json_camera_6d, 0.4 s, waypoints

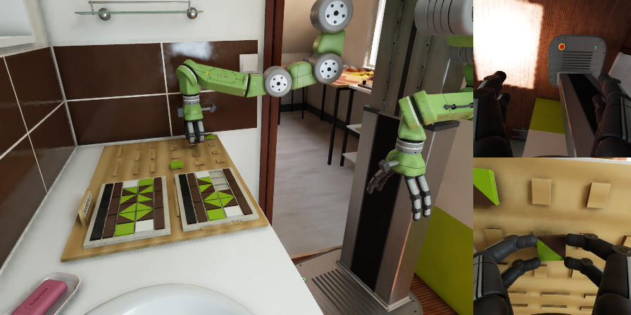R -161 -61 1146, 2 91 41, 33 38 -86, 34, tips 18 -26 131, 18 24 130, -18 24 130, -18 -25 131. L 436 117 820, 2 91 41, -41 -37 83, 126, tips 18 74 147, 18 -74 147, -18 -74 147, -18 74 147. Base. Camera 456, -2 -91 -41
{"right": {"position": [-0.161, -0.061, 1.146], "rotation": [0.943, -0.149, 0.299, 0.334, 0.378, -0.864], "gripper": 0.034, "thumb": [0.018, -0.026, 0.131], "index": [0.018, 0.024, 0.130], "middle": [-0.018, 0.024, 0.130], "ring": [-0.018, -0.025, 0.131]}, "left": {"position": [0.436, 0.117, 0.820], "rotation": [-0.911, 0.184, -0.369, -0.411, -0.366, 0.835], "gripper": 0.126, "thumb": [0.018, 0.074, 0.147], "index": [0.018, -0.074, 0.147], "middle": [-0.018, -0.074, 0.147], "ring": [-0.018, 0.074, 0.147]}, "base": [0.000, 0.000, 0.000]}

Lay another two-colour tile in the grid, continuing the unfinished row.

{"right": {"position": [-0.123, -0.031, 1.050], "rotation": [0.689, -0.286, 0.666, 0.725, 0.261, -0.638], "gripper": 0.019, "thumb": [0.018, -0.022, 0.128], "index": [0.018, 0.018, 0.128], "middle": [-0.018, 0.018, 0.127], "ring": [-0.018, -0.017, 0.128]}, "left": {"position": [0.437, 0.117, 0.819], "rotation": [-0.911, 0.183, -0.369, -0.411, -0.367, 0.834], "gripper": 0.126, "thumb": [0.018, 0.074, 0.147], "index": [0.018, -0.074, 0.147], "middle": [-0.018, -0.074, 0.147], "ring": [-0.018, 0.074, 0.147]}, "base": [0.000, 0.000, 0.000]}
